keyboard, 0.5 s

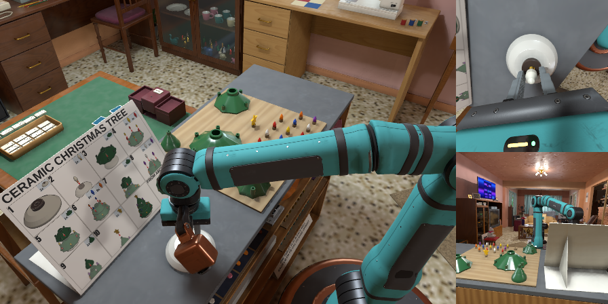R -102 741 505, -1 100 0, 100 1 5, 30. Camera 812, 0 67 74, 100 1 0

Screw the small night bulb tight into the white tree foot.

> q2
